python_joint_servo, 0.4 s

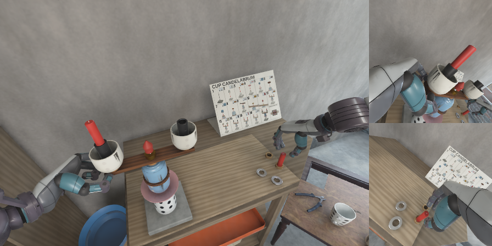R joints 111 84 -122 123 39 -48 68, 558 -438 123, 0 0 -100, 99 -13 0, 33, tips 22 32 153, 34 85 154, 9 85 154. L joints 48 29 -10 86 93 -73 21, 753 164 290, -28 -89 -37, -95 30 0, 19, tips 24 -30 133, 25 -84 135, 9 -55 78. Torso joints 534. Camera 374 142 652, 69 -41 -59, -57 -82 -10
right.servo_j([1.935, 1.474, -2.124, 2.145, 0.683, -0.845, 1.192])
right.gripper.move(0.033)
right.move_thumb(0.022, 0.032, 0.153)
right.move_index(0.034, 0.085, 0.154)
right.move_middle(0.009, 0.085, 0.154)
left.servo_j([0.836, 0.499, -0.166, 1.506, 1.631, -1.274, 0.360])
left.gripper.move(0.019)
left.move_thumb(0.024, -0.030, 0.133)
left.move_index(0.025, -0.084, 0.135)
left.move_middle(0.009, -0.055, 0.078)
torso.move(0.534)

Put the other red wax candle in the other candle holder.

right.servo_j([1.859, 1.432, -2.134, 2.109, 0.585, -0.799, 1.287])
right.gripper.move(0.032)
right.move_middle(0.009, 0.084, 0.154)
left.gripper.move(0.005)
left.move_thumb(0.025, -0.039, 0.130)
left.move_index(0.028, -0.073, 0.131)
